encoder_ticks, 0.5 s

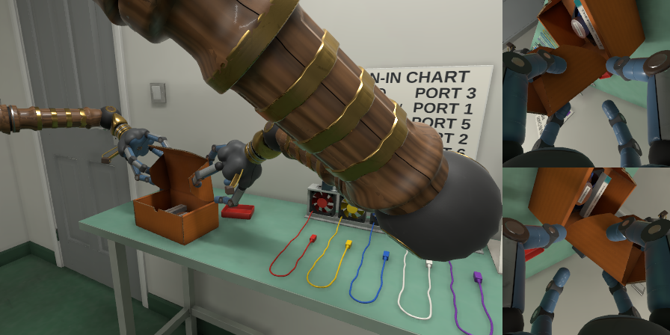R joints 58 52 -96 107 83 -48 -29, 649 0 153, 18 80 -57, 31 50 81, 82, tips 0 -50 179, 50 0 178, 0 51 179, -51 0 179. L joints 65 60 -90 84 115 -73 -71, 678 234 155, -2 -83 -56, -18 56 -81, 81, tips 0 51 179, 50 0 178, -1 -51 179, -51 0 179. Torso joints 407. Base. Camera -36 -491 416, 85 46 -25, 47 -88 0
2713,2635,951,3263,2996,1498,1722,82,0,-50,179,50,0,178,0,51,179,-51,0,179,2789,2725,1025,3007,3353,1218,1242,81,0,51,179,50,0,178,-1,-51,179,-51,0,179,407,0,0,2048

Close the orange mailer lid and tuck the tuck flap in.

2825,2579,832,3357,2768,1618,1649,81,0,-51,179,51,1,178,0,50,179,-52,0,179,2925,2625,1002,3115,3277,1301,1049,81,0,51,179,52,-1,179,0,-51,179,-51,0,179,406,0,0,2048
